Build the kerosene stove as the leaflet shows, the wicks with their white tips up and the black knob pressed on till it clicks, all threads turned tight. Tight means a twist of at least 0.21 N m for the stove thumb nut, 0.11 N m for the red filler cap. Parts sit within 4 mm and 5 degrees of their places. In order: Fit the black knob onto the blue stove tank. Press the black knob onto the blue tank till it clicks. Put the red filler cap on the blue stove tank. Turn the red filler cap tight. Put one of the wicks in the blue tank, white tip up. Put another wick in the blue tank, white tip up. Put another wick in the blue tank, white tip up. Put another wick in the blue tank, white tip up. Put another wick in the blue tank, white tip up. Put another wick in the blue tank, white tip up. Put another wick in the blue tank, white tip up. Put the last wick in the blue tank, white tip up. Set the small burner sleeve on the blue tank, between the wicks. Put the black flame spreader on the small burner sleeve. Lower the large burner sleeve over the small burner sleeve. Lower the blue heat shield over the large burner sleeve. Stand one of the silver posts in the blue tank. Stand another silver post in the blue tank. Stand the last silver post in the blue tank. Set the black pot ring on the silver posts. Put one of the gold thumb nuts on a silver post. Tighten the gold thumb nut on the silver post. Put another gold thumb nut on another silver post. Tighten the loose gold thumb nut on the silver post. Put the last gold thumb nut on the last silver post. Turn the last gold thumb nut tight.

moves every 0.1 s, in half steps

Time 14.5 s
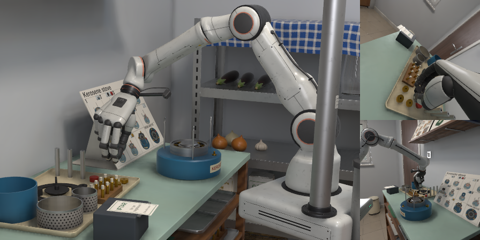C512 R456625700487599505459500409016t521549676i534588678m509586677r486560580l469559573e555518682

R594448536499506498500
R591450535500506496500
R592450537500506496500
R593448534498506496500
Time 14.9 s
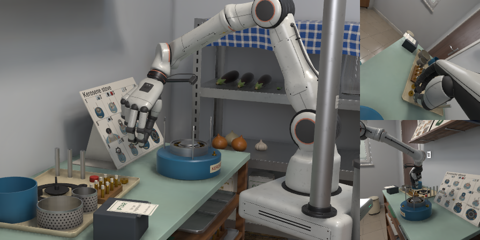C512 R476614708487599506455500411016t521549676i534588678m509586677r486561579l469559572e571509678

R593448534498506496500
R594450536500506496500
R594454536500504496500
R594458536500504496500
